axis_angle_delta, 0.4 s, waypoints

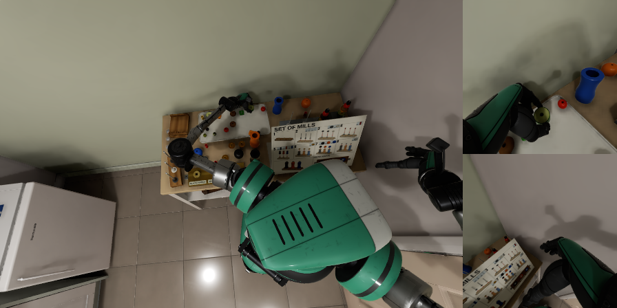R 328 -108 439, 16 52 -84, 87 -47 -13, 96, tips 15 -12 123, 21 106 124, 4 106 125, -13 107 122, -28 104 102. L 444 497 64, 21 -39 -90, -88 -48 0, 20, tips 15 -21 124, 15 -67 125, 6 -43 70, -10 -40 62, -21 -39 56. Base. Camera -104 110 1070, 24 28 -93, 59 -80 -9

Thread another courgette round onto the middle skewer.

right position: 0.0 0.0 0.0; thumb: 0.0 0.0 0.0
left position: 1.6 -7.5 5.8; rotation: 0.17 0.16 -0.97 16.9; gripper: 0.5; thumb: 0.0 -0.5 -0.1; index: 0.1 0.5 -0.2; middle: 0.0 0.0 -0.2; ring: 0.0 0.0 -0.1; little: 0.0 -0.1 -0.2
base: 0.0 0.0 0.0
